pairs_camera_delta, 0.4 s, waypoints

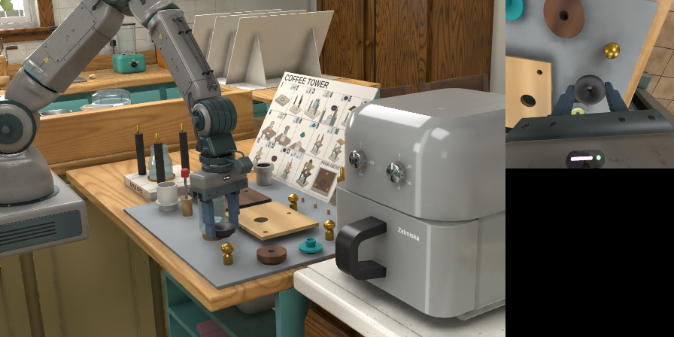R -61 116 1335, 5 96 27, -73 22 -65, 50. Base. Camera 1422, -5 -96 -27

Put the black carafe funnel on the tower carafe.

position x=-11 y=-81 z=-3 rotation rx=-0.9 ry=-12.3 rz=-3.2 grip=-10 | base forward=+0 left=+0 turn_left=+0.0
